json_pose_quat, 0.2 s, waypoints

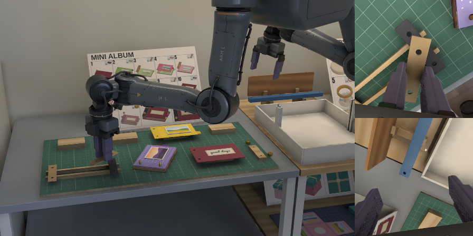R 278 -262 192, 18 0 -98, -98 0 -18, 94. L 353 450 69, 0 1 -100, -99 -11 -1, 23. Base. Camera -705 1205 702, 65 -66 -37, -71 -70 -1
{"right": {"position": [0.278, -0.262, 0.192], "rotation": [0.064, -0.704, 0.705, -0.061], "gripper": 0.094}, "left": {"position": [0.353, 0.450, 0.069], "rotation": [0.004, -0.746, 0.666, 0.000], "gripper": 0.023}, "base": [0.000, 0.000, 0.000]}

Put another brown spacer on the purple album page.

{"right": {"position": [0.278, -0.262, 0.193]}, "left": {"position": [0.318, 0.406, 0.068], "rotation": [0.000, -0.573, 0.819, 0.002], "gripper": 0.017}}
